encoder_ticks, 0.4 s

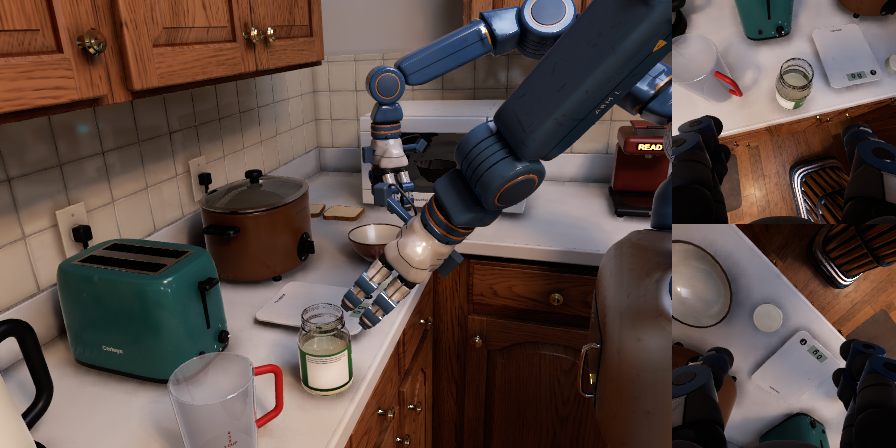R joints 4 47 18 75 -36 68 -104, 574 -141 218, 0 0 -100, -64 77 0, 92, tips 0 -57 119, 15 58 119, -15 58 119. L joints 54 12 37 133 24 0 30, 452 268 228, 61 -19 -77, -20 -98 8, 103, tips 0 63 118, 15 -63 119, -15 -63 119. Torso joints 319. Camera 274 858 531, 36 -87 -34, -93 -37 -6
2088,2584,2251,2897,1642,2819,860,92,0,-57,119,15,58,119,-15,58,119,2660,2182,2465,3557,2316,2054,2388,103,0,63,118,15,-63,119,-15,-63,119,319

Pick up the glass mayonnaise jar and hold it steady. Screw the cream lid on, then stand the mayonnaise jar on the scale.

2110,2632,2267,2856,1614,2814,729,101,0,-63,116,15,63,118,-15,63,118,2978,2413,2752,3619,2151,1858,2322,109,0,67,117,15,-67,118,-15,-67,118,319
